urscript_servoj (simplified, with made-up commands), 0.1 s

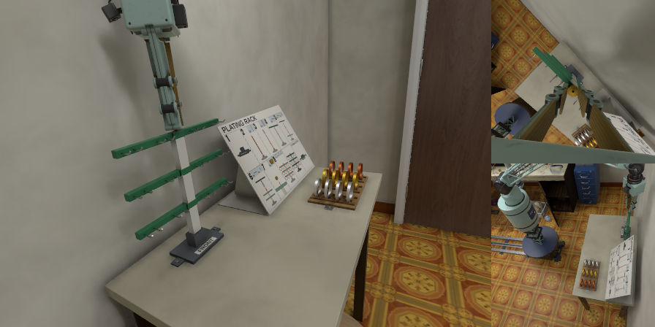R joints 5 57 52 0 71 -43, 1055 -83 332, 0 0 -100, 62 -79 0, 29. Torso joints 157. Camera 622 302 404, 53 -78 -33, -84 -53 -10
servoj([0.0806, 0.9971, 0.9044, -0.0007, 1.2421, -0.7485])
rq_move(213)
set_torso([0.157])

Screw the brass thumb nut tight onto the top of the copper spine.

servoj([0.0809, 0.9962, 0.9040, 0.0000, 1.2434, -0.4000])
rq_move(255)
